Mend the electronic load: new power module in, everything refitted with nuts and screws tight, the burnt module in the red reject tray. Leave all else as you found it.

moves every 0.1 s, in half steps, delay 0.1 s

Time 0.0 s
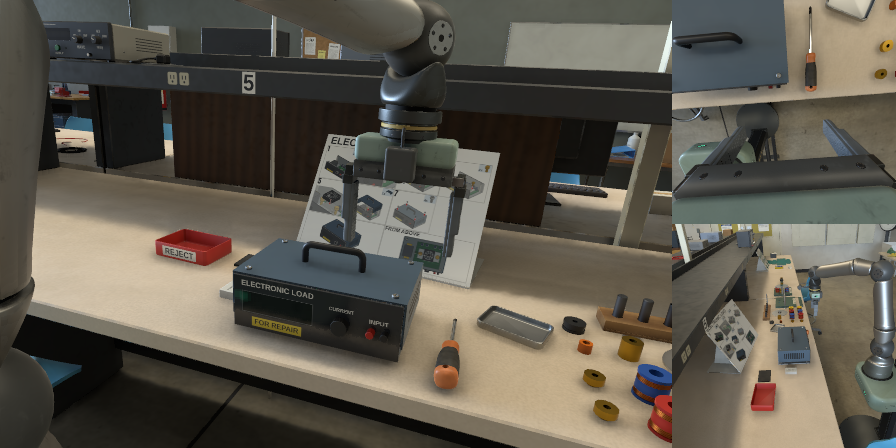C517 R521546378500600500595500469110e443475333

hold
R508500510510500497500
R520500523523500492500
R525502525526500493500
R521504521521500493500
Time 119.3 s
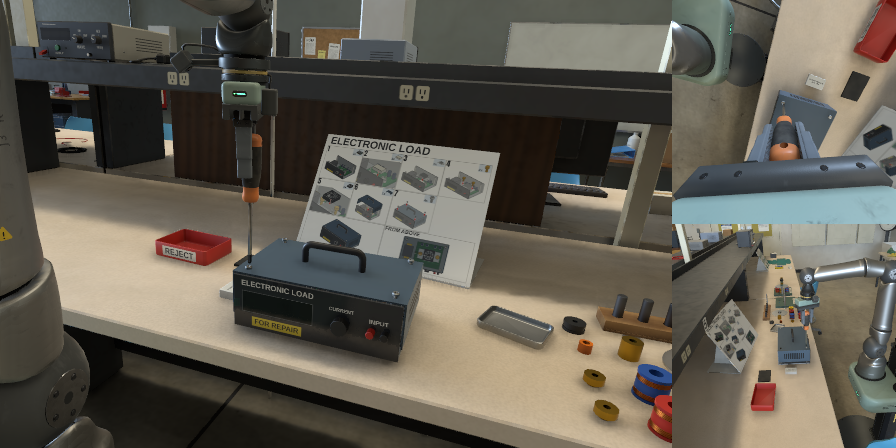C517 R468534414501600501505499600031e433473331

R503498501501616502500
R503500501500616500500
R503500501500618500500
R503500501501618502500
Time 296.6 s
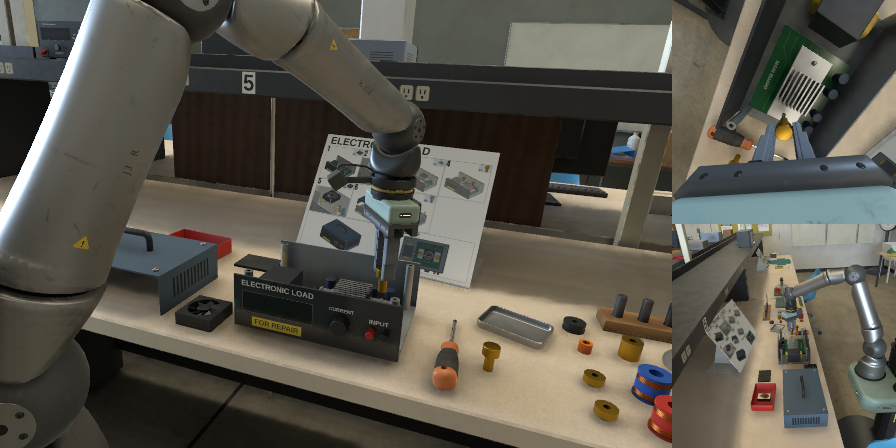C517 R523572414500600500475500597024e465481353

hold
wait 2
R502502499
R502506499
R502508499
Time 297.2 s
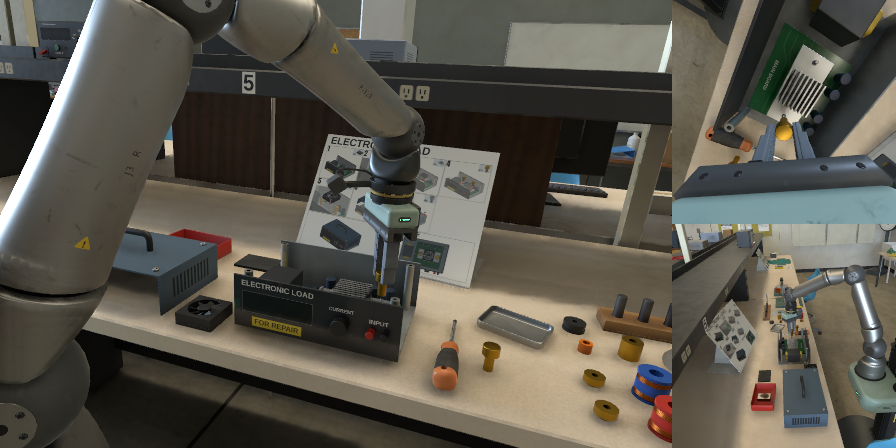C517 R523574414500600500475500597024e465481353

R502508499
R500510500
R500510500
R500510500
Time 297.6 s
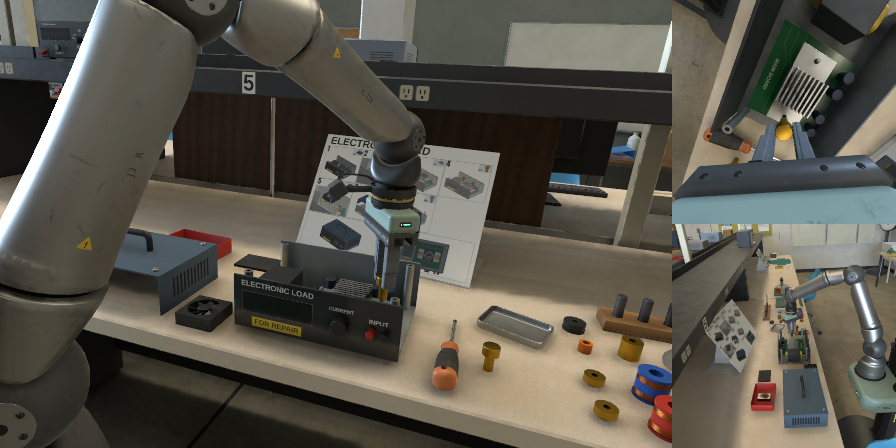C517 R524576414500600500475500597024e466482354

R500508500
R500508500
R500508500
R500506500
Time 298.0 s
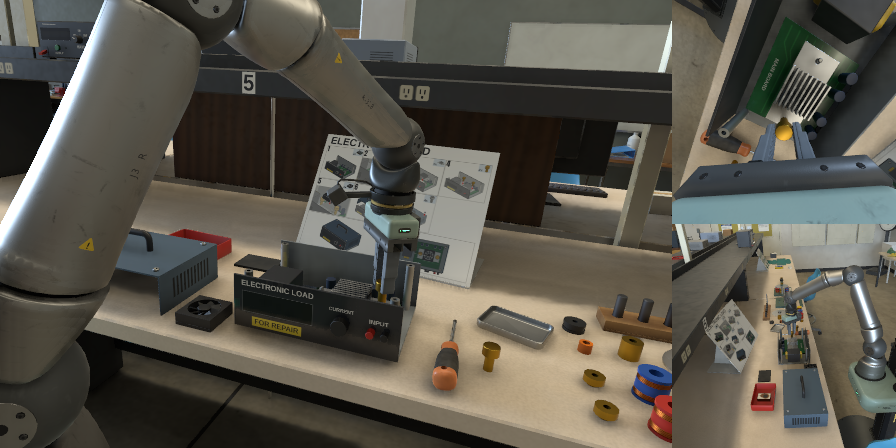C517 R523578414500600500475500597024e467482354

hold
hold
R500502500500550500500
R500500500500600500500
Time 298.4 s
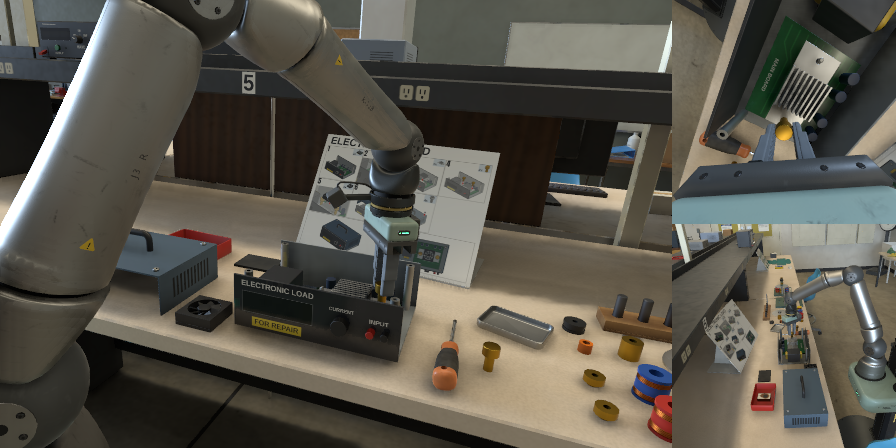C517 R523579414500600500479500598024e467482354

R500500500500616500500
R500500500500616500500
R500500500500618500500
R500500500500618500500
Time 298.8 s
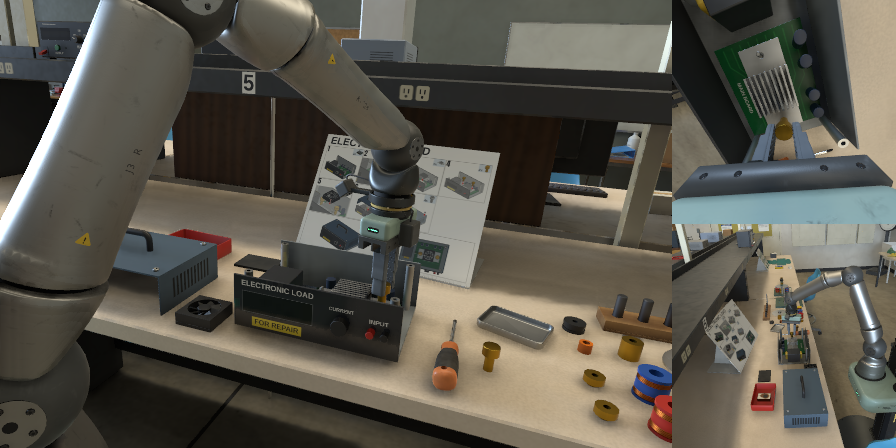C517 R523579414500600500562500578024e464482357

R500500500500618500500
R500500500500618500500
R500500500500618500500
R502500499500618500500
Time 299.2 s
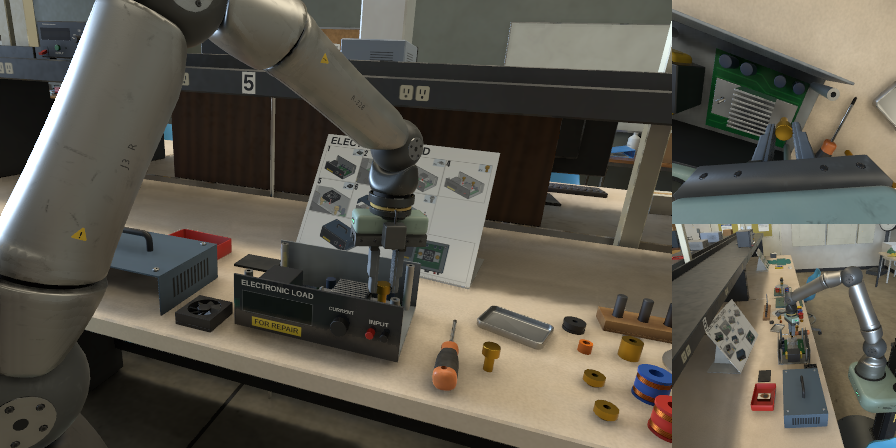C517 R523579414500600500600500500024e462482359

R503500501500618500500
R503500501500618500500
R503500501500618500500
R503500501500618500500
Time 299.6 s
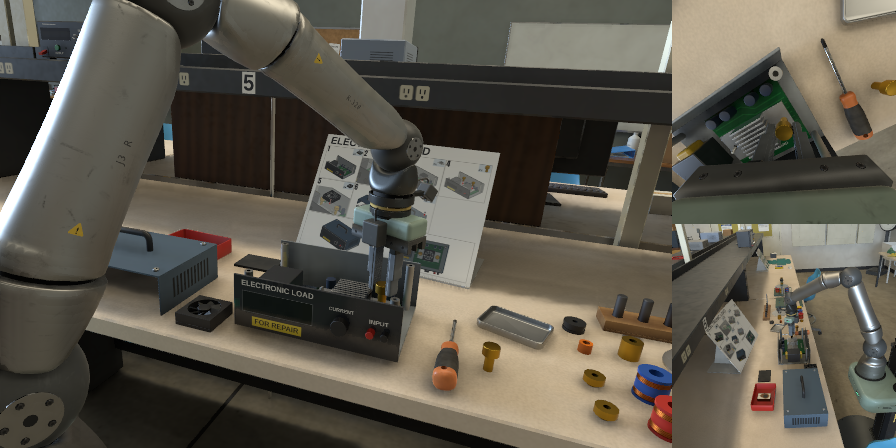C517 R523579414500600500563500422024e460482362

R502500499500618500500
R502500499500618500500
R502500499500616500500
R502500499500616500500
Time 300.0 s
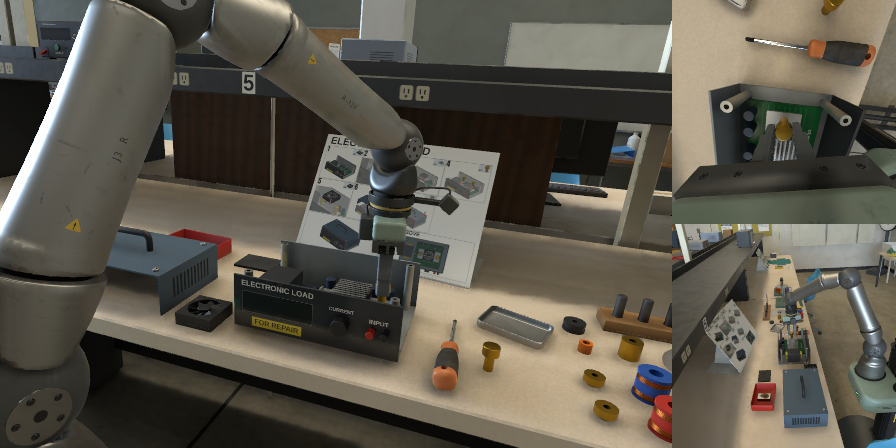C517 R523579414500600500478500402024e457482365

R502500499499618498500e493502508
R502500499499618498500
R502500499500618500500
R502500499500618500500
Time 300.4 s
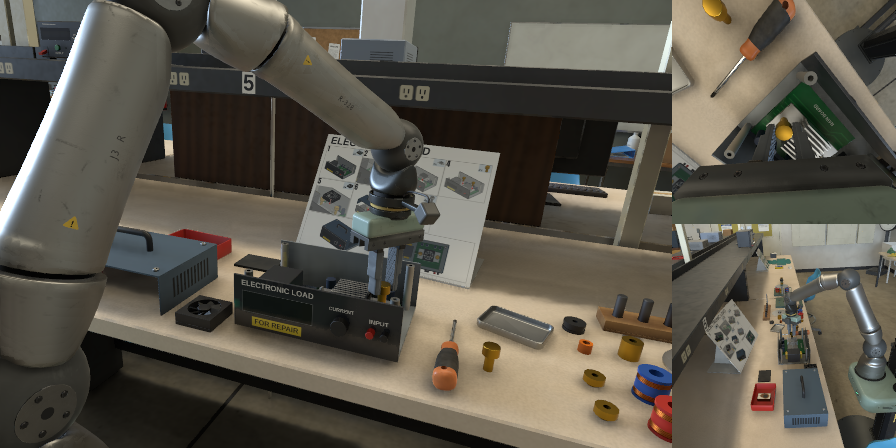C517 R523579414500600500410500456024e456482367

R502500499499618498500
R502500499499610498500
R502500499499568498500
R502502499499524498510
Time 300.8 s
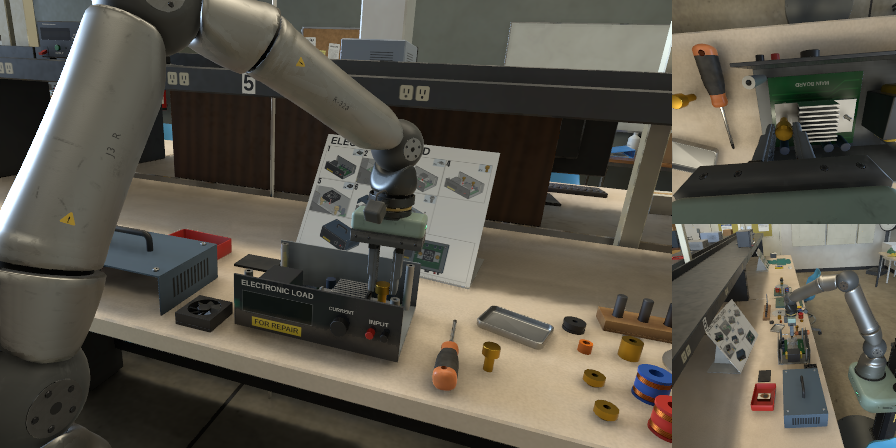C517 R523579414500600500407500536024e453483371

hold
hold
hold
R500500500500492500500
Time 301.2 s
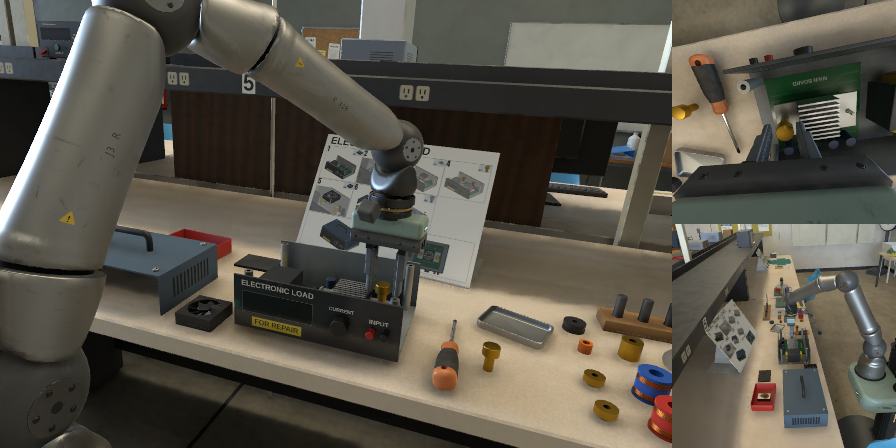C517 R524579414500600500408500540034e453483372

R500500500500450500500
R500498500500404500500
R500498500500386500500
R500500500500382500500
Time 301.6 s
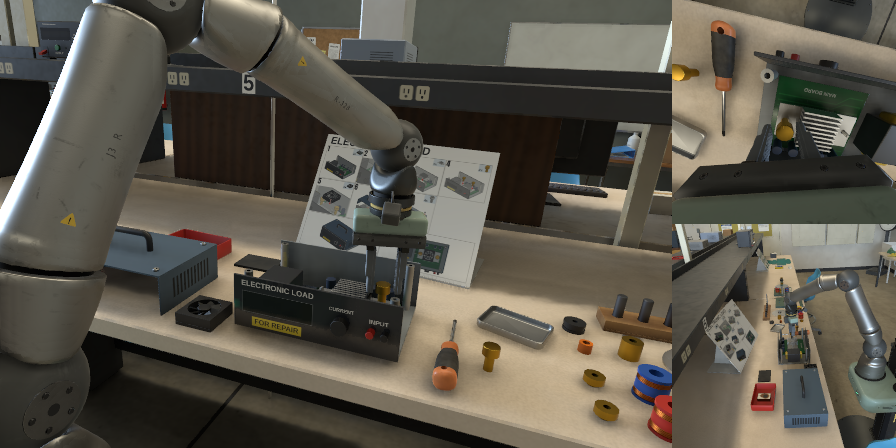C517 R524579414501600500400500493034e454483370

R500502500498382501500
R500500500498382501500
R500500500500382500500
R499500498501384502500
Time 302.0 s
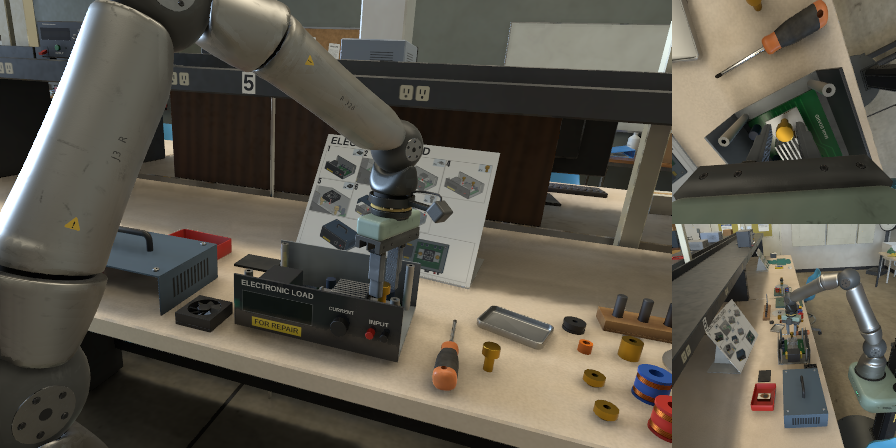C517 R524579414501600500444500417034e456482367

R499500498498384501500
R498500501500382500500
R498500501500382500500
R500500500500382500500
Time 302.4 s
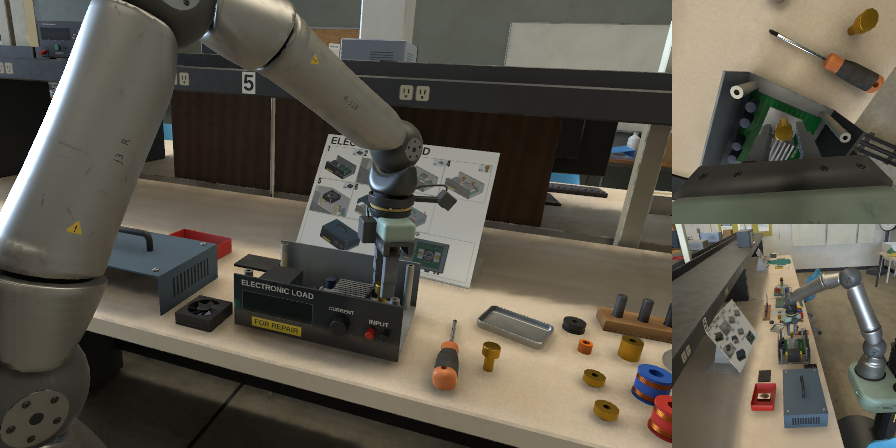C517 R523579414500600500529500404034e458482364

R501500502498382501500
R500500500498382501500
R500500500500382500500
R500500500500384500500
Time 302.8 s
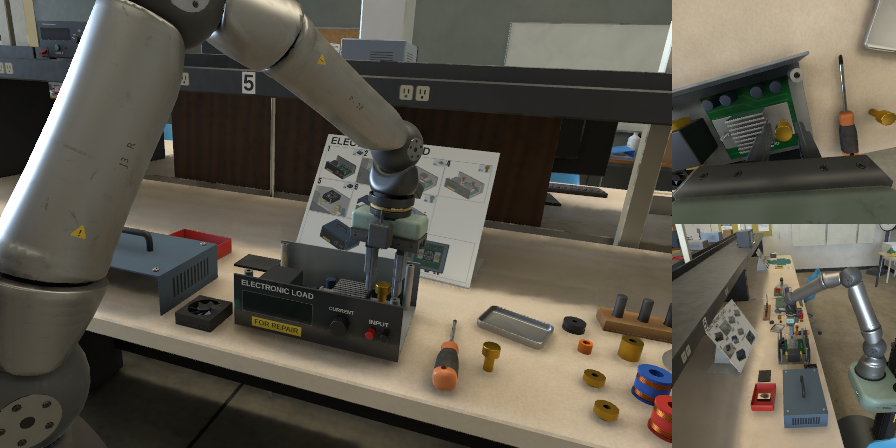C517 R523579414500600500593500463034e461482361

R500500500500384500500
R500500500500382500500
R500500500500382500500
R500500500500382500500
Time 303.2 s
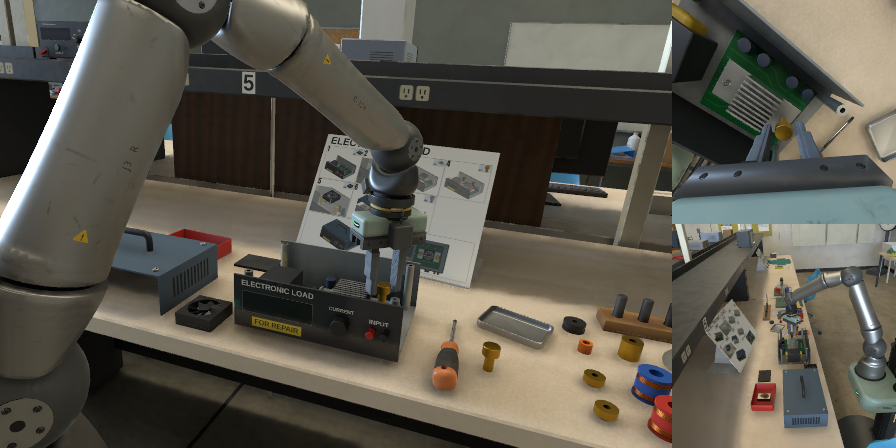C517 R523579414500600500587500549034e463482359

R500500500500382500500
R500500500500382500500
R500500500500384500500
R500500500500392500500
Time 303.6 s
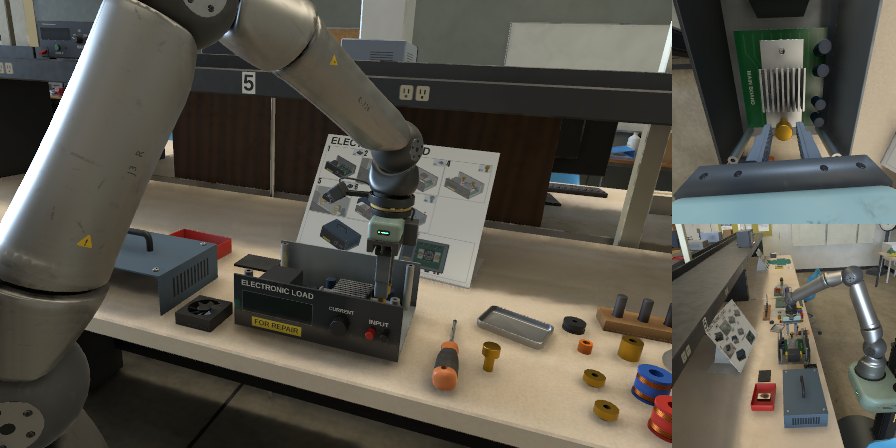C517 R523579414500600500516500599034e465482356

R502500499500432500500
R500500500500476500466
hold
hold
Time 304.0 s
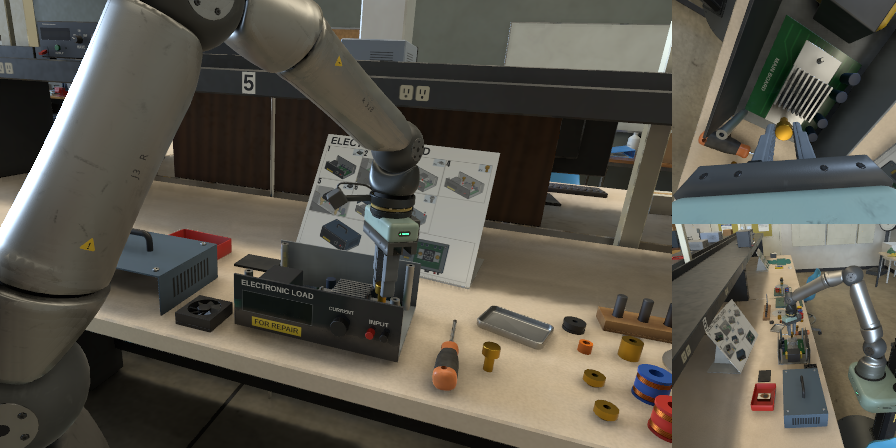C517 R523579414500600500474500597024e467482354

hold
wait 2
R500500500500550500500
R500500500500600500500
R500500500500616500500
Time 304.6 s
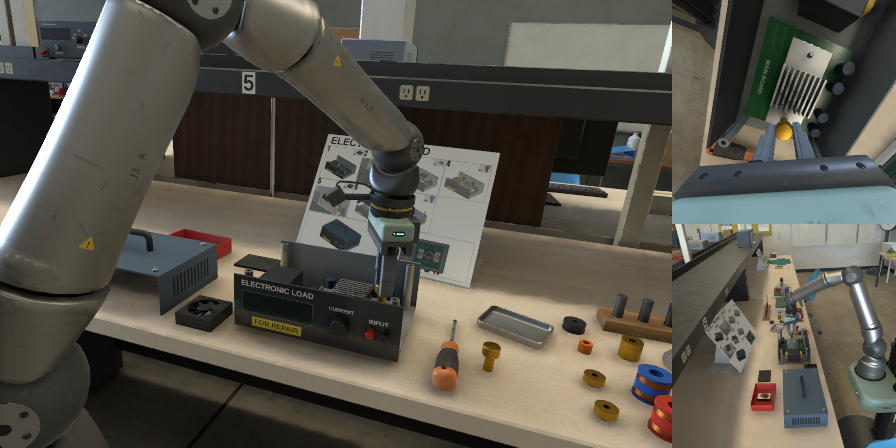C517 R524579414500600500500500600024e466482355

R500500500500616500500
R500500500500618500500e495498507
R500500500500618500500
R500500500500618500500
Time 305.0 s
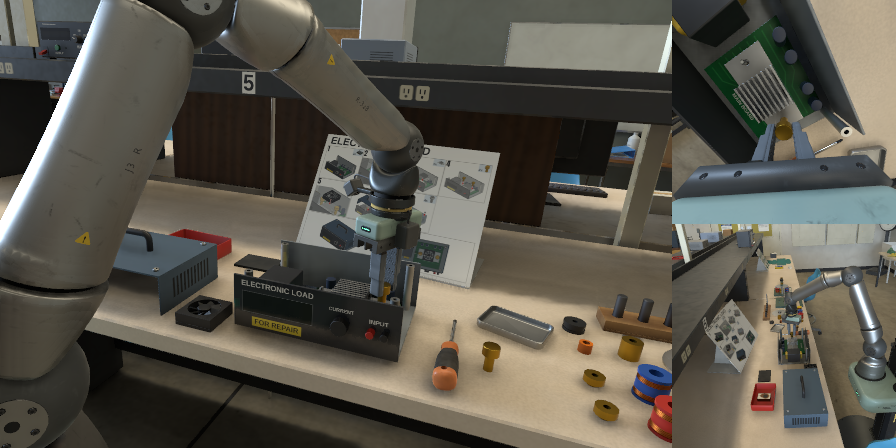C517 R523579414500600500578500563024e464482357

R501500502500618500500
R501500502500618500500
R501500502500618500500
R501500502500618500500
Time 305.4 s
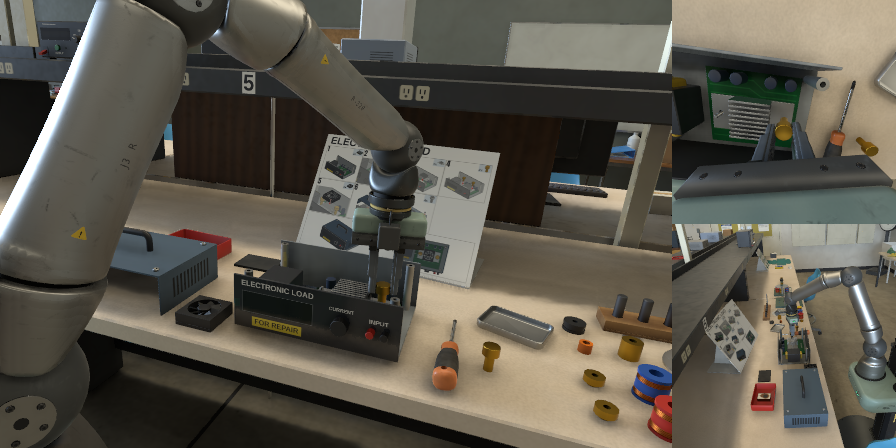C517 R523579414500600500598500478024e462482360

R503500501500618500500
R503500501500618500500
R503500501500618500500
R503500501500618500500
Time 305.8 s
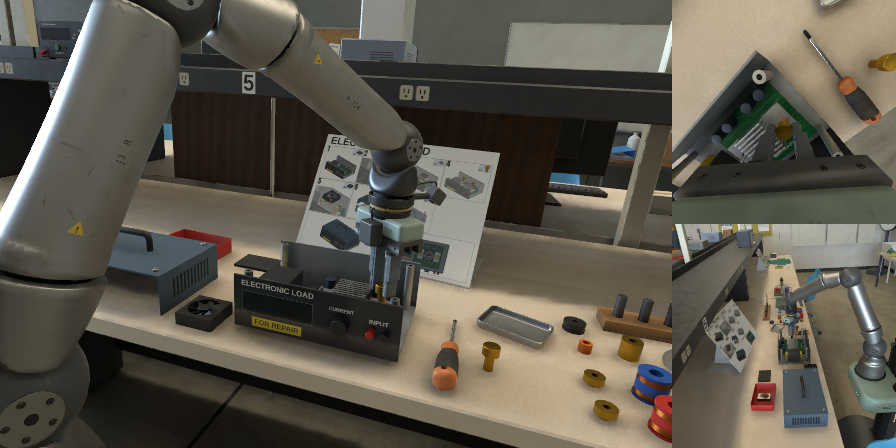C517 R523579414500600500544500410024e460482363

R503500501500618500500
R503500501499618498500
R503500498499618498500
R503500498500618500500
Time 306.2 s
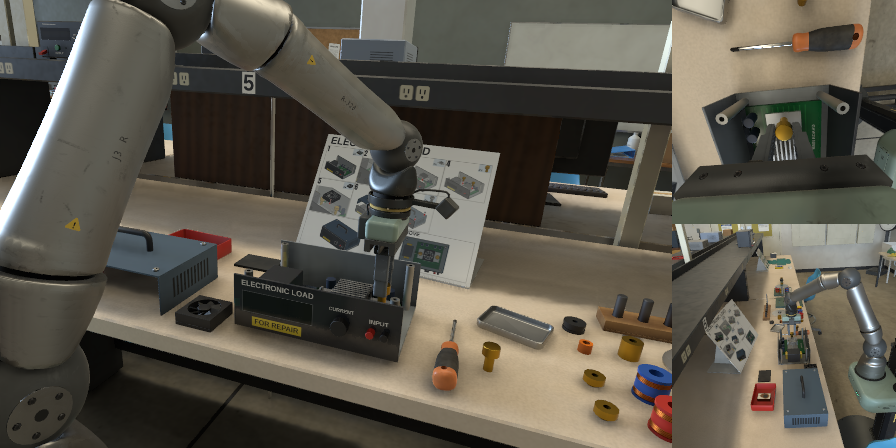C517 R523579414500600500457500410024e457482366

R503500498500618500500
R503500498499618498500
R503500498499618498500
R502500499500618500500
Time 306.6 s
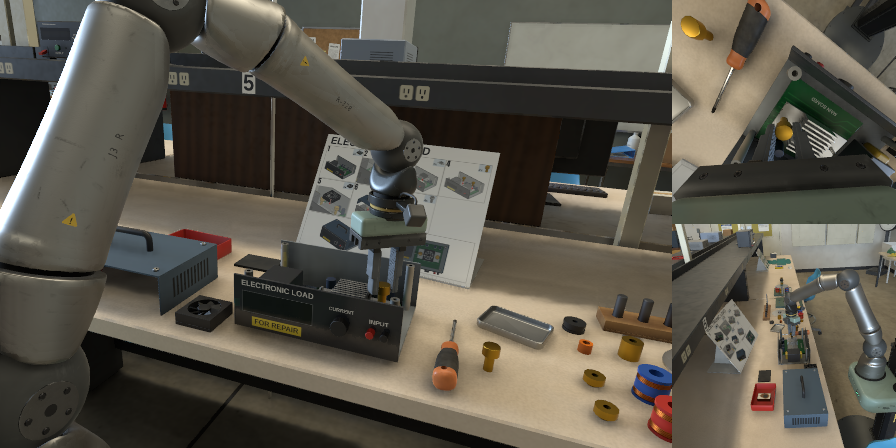C517 R523579414500600500403500477024e455483369

R501500497500610500500
R501500497500568500500
R501500497500524500510
hold
